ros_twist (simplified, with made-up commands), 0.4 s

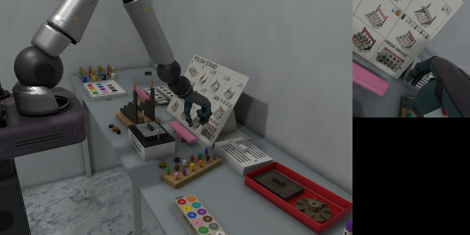R 548 6 126, 1 0 -100, 100 -6 1, 28, tips 15 25 124, 23 68 126, 7 68 125, -10 40 66, -22 40 59. Base. Camera -23 -860 599, 45 80 -40, 87 -49 1

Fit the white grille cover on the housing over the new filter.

twist: {linear: {x: 0.159, y: -0.159, z: -0.014}, angular: {x: 0.00, y: 0.00, z: -0.02}}
gripper: {position: 0.028}
thumb: {thumb_x: 0.000, thumb_y: 0.000, thumb_z: 0.000}
index: {index_x: 0.000, index_y: 0.000, index_z: 0.000}
middle: {middle_x: 0.000, middle_y: 0.000, middle_z: 0.000}
ring: {ring_x: 0.000, ring_y: 0.000, ring_z: 0.000}
little: {little_x: 0.000, little_y: 0.000, little_z: 0.000}
cmd_vel: {linear: {x: 0.000, y: 0.000}, angular: {z: 0.000}}
